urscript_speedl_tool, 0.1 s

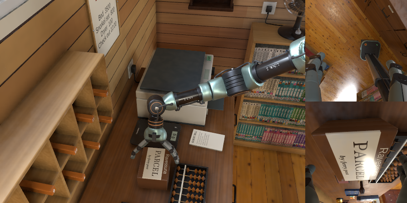R -22 951 754, -5 91 -41, 99 -1 -13, 126, tips 0 -92 134, 12 91 136, -12 91 136. L 586 563 142, 0 100 0, -53 0 85, 126, tips 0 75 145, 12 -74 147, -12 -74 147. Camera 1026, -2 65 76, 100 3 0

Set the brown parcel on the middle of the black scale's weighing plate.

speedl(in_tool([0.001, -0.002, 0.021, 0.00, 0.00, 0.00]), a=5) # right
rq_move(0) # right
set_thumb([0.000, 0.041, 0.022]) # right
set_index([0.000, -0.037, 0.032]) # right
set_middle([0.000, -0.037, 0.032]) # right
speedl(in_tool([0.004, -0.001, 0.001, 0.00, 0.00, 0.00]), a=5) # left
rq_move(0) # left
set_thumb([0.000, 0.000, 0.000]) # left
set_index([0.000, 0.000, 0.000]) # left
set_middle([0.000, 0.000, 0.000]) # left
